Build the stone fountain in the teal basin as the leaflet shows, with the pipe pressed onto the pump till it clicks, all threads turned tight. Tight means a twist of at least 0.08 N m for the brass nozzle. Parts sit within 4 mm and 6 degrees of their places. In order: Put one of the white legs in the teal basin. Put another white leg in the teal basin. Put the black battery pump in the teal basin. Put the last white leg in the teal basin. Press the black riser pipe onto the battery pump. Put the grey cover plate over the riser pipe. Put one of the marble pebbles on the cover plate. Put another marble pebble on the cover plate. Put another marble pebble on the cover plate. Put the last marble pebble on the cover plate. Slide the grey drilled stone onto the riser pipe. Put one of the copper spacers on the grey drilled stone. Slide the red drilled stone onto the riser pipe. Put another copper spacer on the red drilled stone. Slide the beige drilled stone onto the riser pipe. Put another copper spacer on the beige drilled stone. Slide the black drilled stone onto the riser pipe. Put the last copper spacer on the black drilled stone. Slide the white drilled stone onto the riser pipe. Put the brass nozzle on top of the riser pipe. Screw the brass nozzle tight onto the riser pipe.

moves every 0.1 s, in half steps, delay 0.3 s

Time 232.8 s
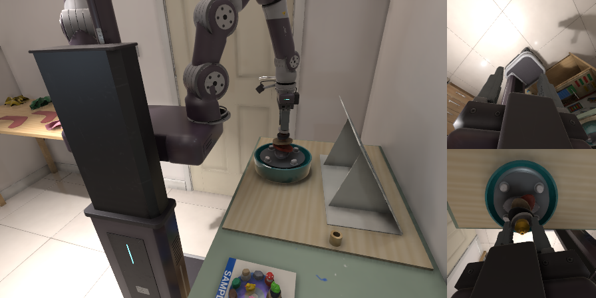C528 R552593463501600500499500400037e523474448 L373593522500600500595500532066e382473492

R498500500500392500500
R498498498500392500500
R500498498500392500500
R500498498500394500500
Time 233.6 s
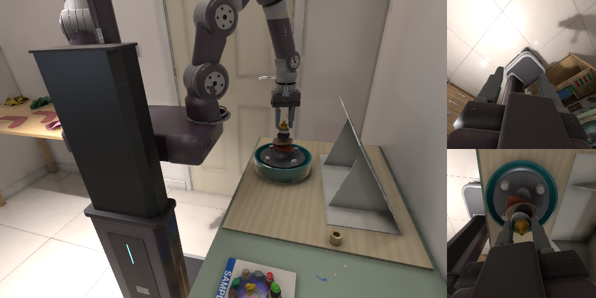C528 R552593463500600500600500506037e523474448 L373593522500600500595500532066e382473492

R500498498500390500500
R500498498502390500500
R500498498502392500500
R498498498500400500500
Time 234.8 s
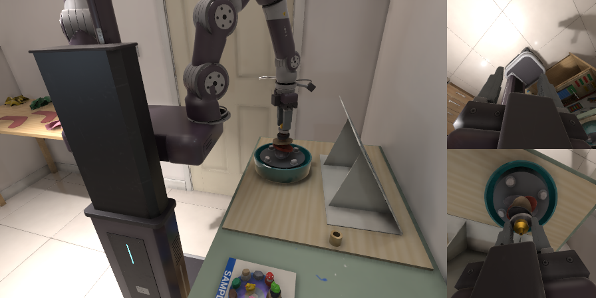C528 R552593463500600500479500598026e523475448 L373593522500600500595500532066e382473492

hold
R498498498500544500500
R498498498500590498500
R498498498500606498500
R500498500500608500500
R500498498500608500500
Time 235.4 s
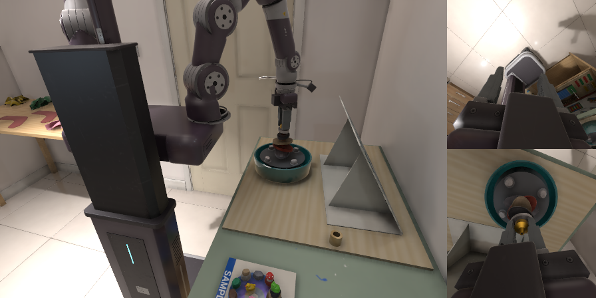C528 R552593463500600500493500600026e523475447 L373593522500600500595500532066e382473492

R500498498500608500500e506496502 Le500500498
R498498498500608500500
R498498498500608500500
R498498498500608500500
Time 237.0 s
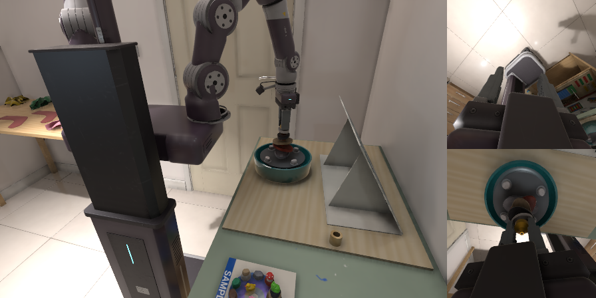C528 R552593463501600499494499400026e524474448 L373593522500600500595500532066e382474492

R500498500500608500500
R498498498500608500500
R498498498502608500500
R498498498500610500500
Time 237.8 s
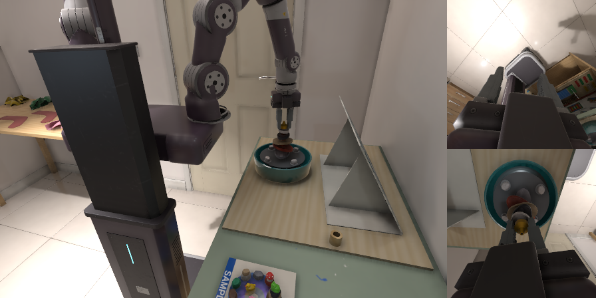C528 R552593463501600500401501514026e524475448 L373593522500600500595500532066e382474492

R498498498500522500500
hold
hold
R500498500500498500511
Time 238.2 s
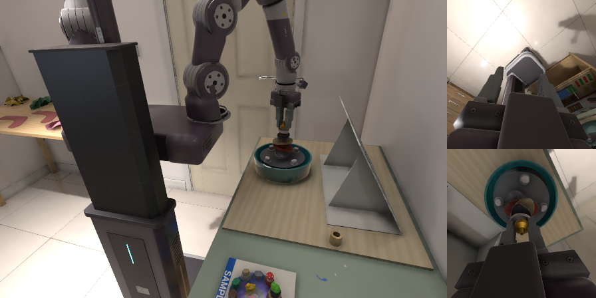C528 R552593463500600500431500573026e524475448 L373593522500600500595500532066e382474492

hold
R498498498500500500500
hold
R500500498500492500500
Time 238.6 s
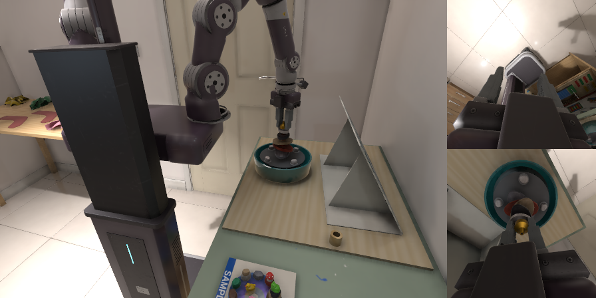C528 R552593463501600500432501574037e523475448 L373593522500600500595500532066e382474492

R500500498500456500500
R500498498500416500500
R500498498500398500500
R498498500500396500500
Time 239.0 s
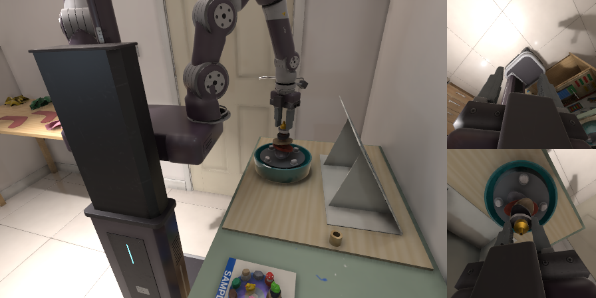C528 R552593463501600500431501572037e523475448 L373593522500600500595500532066e382474492

R498498500500394502500
R500498498500394502500
R500500498502396500500
R500500498502394500500
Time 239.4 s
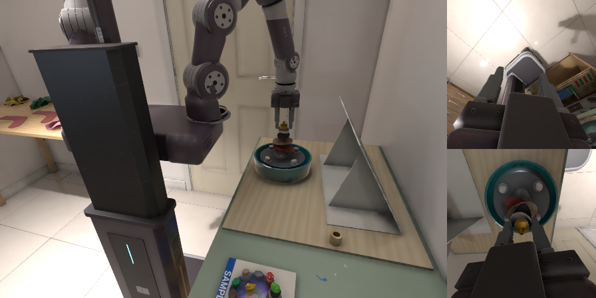C528 R552593463501600500400501509037e523475448 L373593522500600500595500532066e382474492

R500498498500394500500
R498498498500394500500
R498498498500394500500
R500498498500394500500
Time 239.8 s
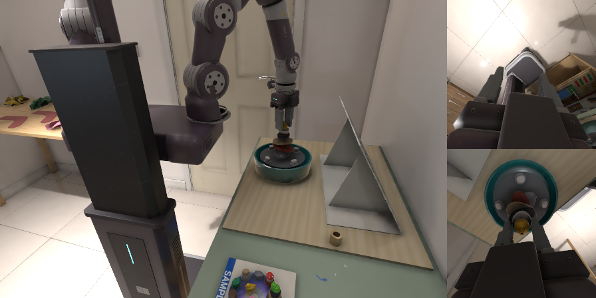C528 R552593463501600500424501435037e523475448 L373593522500600500595500532066e382474492

R500500498500394500500
R498500498500394500500
R498498500498394500500
R500498500498394500500
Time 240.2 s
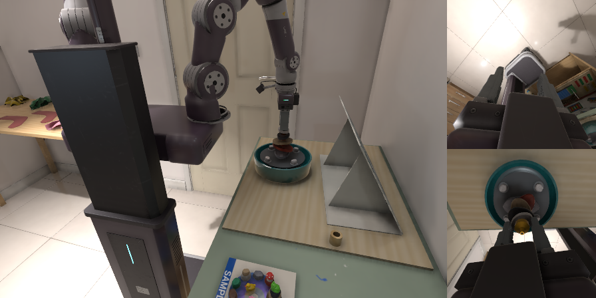C528 R552593463501600500494500400037e523475447 L373593522500600500595500532066e382474492

R500498498500396500500
R500500498500396500500
R498500498500394500500e506496504 Le500500498
R498498498500392500500
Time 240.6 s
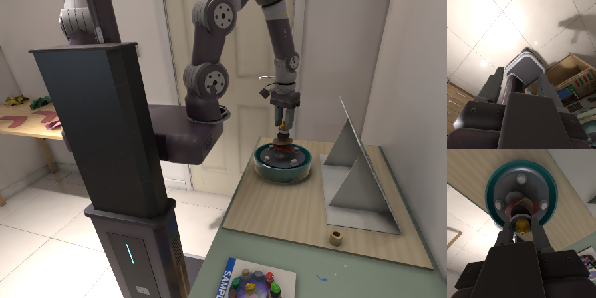C528 R552593463501600500569499427037e523475448 L373593522500600500595500532066e382474492

R500498498500394500500
R500500498500396500500
R500498498500394500500
R500498498500394500500
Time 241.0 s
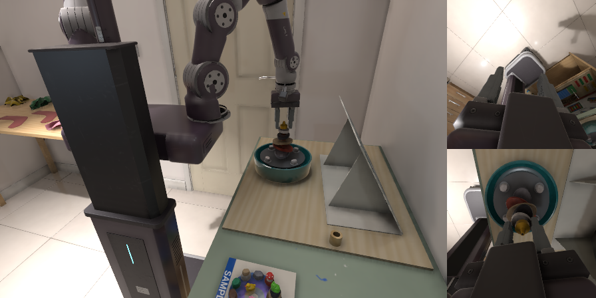C528 R552593463501600500600499499037e524474448 L373593522500600500595500532066e382474492

R498498498500396500500
R498498498500404500500
R500498500500438500500
R500500500500478500500
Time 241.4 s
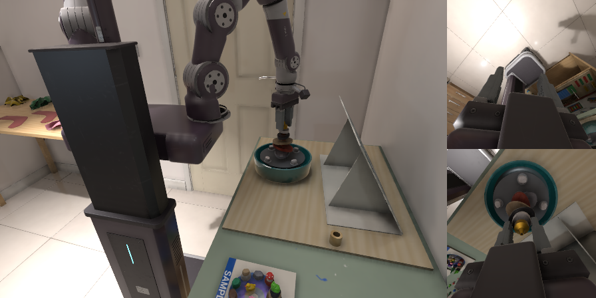C528 R552593463501600500570500572037e524474448 L373593522500600500595500532066e382474492

hold
R500498498500502500463
hold
hold
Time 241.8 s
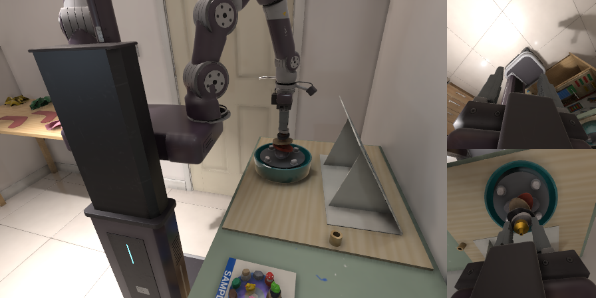C528 R552593463500600500529500596037e524474448 L373593522500600500595500532066e382474492

hold
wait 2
R498498498500546498500
R498498498500590498500
R500498498500604500500
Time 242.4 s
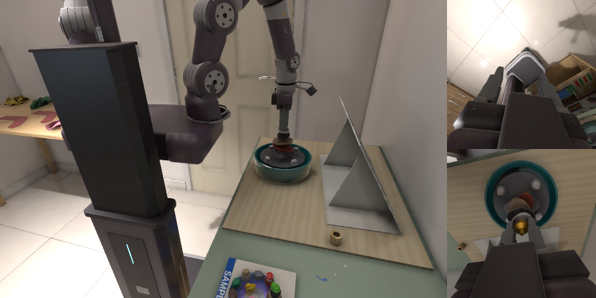C528 R552593463500600500530500595026e524474448 L373593522500600500595500532066e382474492

R500498498500606500500
R500498498500608500500
R500498498500608500500
R498498498500608500500
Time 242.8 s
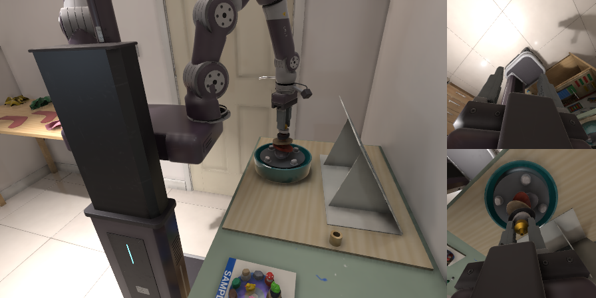C528 R552593463501600500575500566026e524474448 L373593522500600500595500532066e382474492

R498498498500608500500
R498498498500608500500
R498498498500606500500
R498498498500606500500
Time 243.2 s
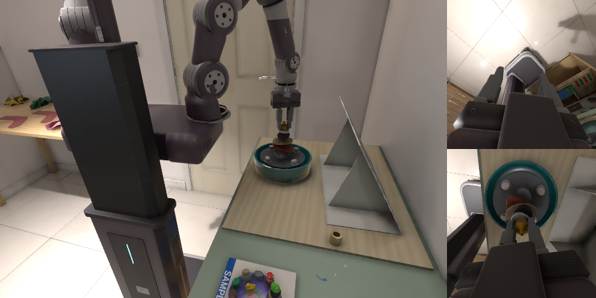C528 R552593463501600500600499490026e524475448 L373593522500600500595500532066e382474492

R498498498500604500500
R498498498500578500500
R498498498500550502500
R498498498500538502500
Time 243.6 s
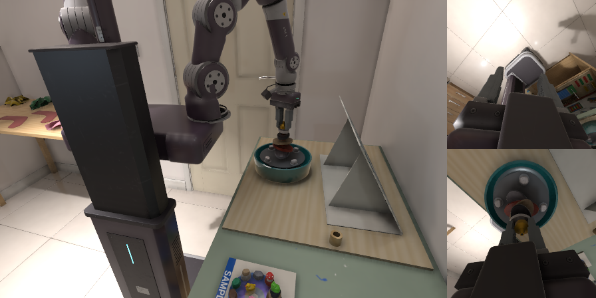C528 R552594463501600500561499421026e524475448 L373593522500600500595500532066e382474492

R500498498500536500500
R498498498500534500500
R498498500500534500500
R498498500500536500500
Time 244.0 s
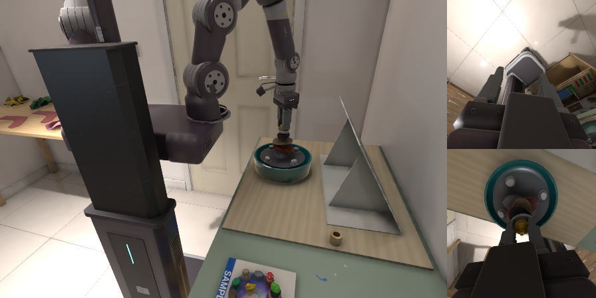C528 R552594463501600500519500402026e524475448 L373593522500600500595500532066e382474492

R500498498500536500500
R500498498502534500500
R498498498502534500500
R498498498500534500500
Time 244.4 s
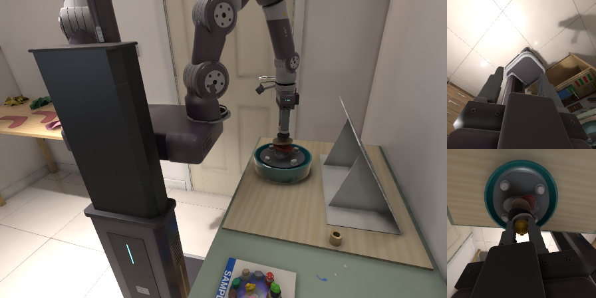C528 R552594463501600499492499400026e524475448 L373593522500600500595500532066e382474492

R498498500500536500500
R500498500500536500500
R500498498500534500500
R498498498500526500500
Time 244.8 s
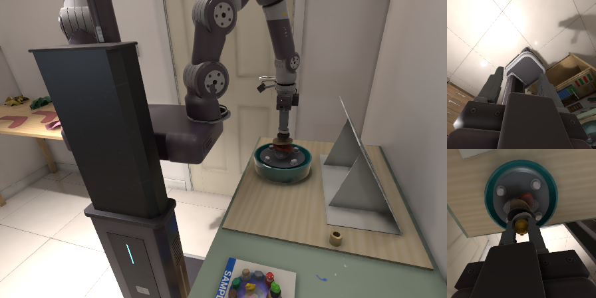C528 R552594463501600500466500406026e524475448 L373593522500600500595500532066e382474492

R498498498500516500500
R498498498500512500500
R500498498500512500500
R500498500500512500500
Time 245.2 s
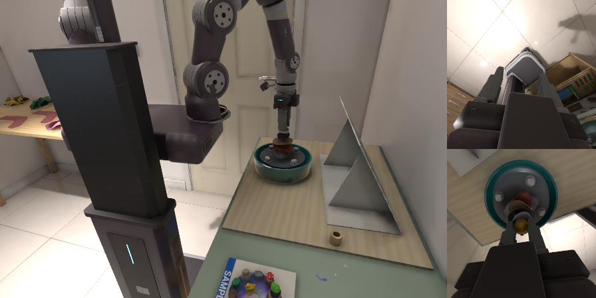C528 R552594463501600500445500417026e524475448 L373593522500600500595500532066e382474492

R500498500500512500500
R498498498500512500500
R498498498502514500500
R498498498500514500500
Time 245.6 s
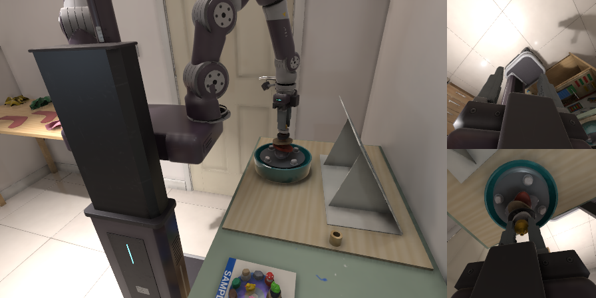C528 R552594463501600500437500422026e524475448 L373593522500600500595500532066e382474492

R500498500500512500500
R500498500500512500500
R500498498500514500500
R498498498500522500500
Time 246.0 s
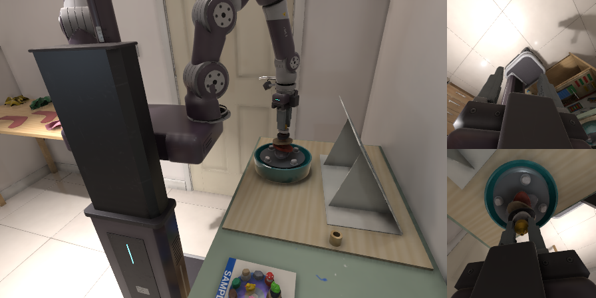C528 R552594463501600500430500428026e524475448 L373593522500600500595500532066e382474492

R498498498500532500500
R500498498500498500500
hold
hold
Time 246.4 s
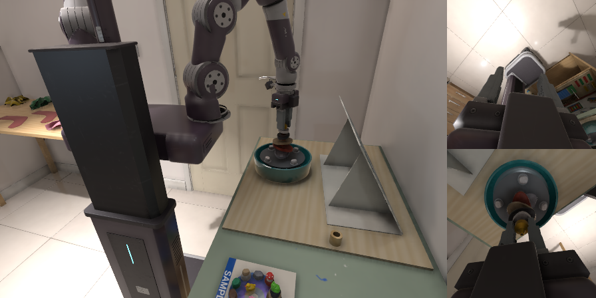C528 R552594463501600500423500437026e524475448 L373593522500600500595500532066e382474492

hold
hold
R498498498500500500516
hold
hold
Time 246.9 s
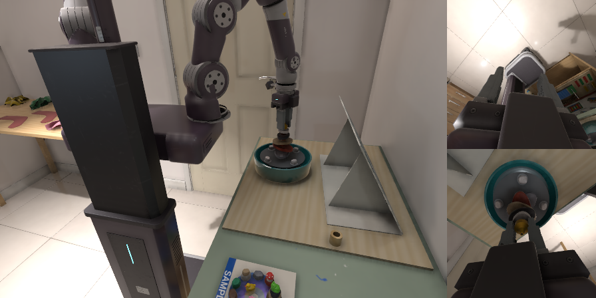C528 R552594463500600500423500436026e524475448 L373593522500600500595500532066e382474492

hold
R500498500
R500478500
R498452498
R484432490
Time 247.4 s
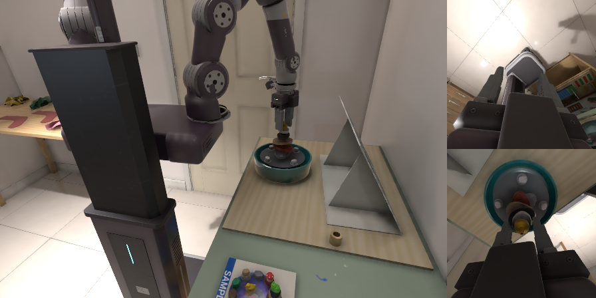C528 R552593463500600500423500436042e524475448 L373593522500600500595500532066e382474492

R467424479
R441448465500500500500
R419480454
R425500456
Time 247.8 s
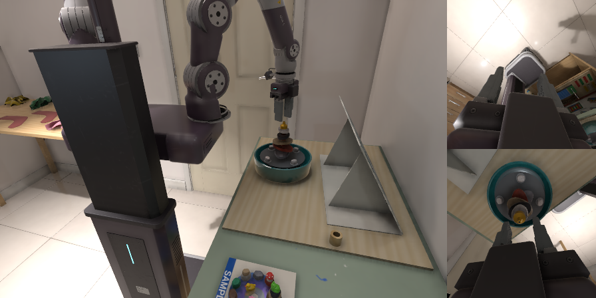C528 R550582462501600500423501436042e517469444 L373593522500600500595500532066e382474492

R443504467
R467504479
hold
hold
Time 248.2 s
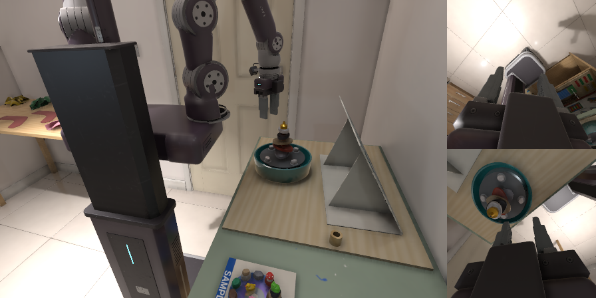C528 R535578454502600500423501436042e502463436 L372593522500600500595500532066e382474492

hold
hold
hold
hold
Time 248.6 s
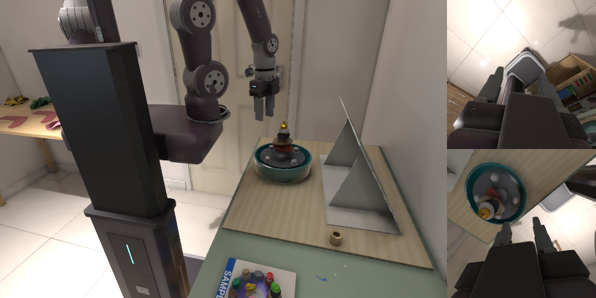C528 R532579452501600500423501436042e500463434 L373593522500600500595500532066e382474492

hold
hold
hold
hold
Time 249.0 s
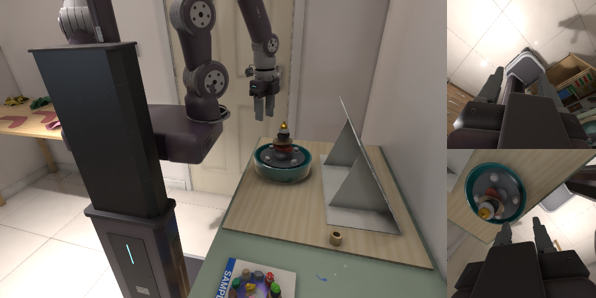C528 R532579452501600500423500436042e500463434 L373593522500600500595500532066e382474492

hold
hold
hold
hold
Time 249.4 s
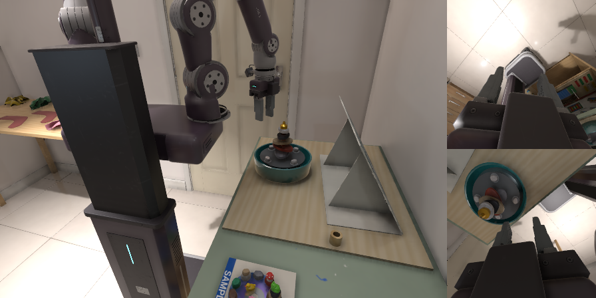C528 R532579452501600500423500436042e500463434 L373593522500600500595500532066e382474492

done
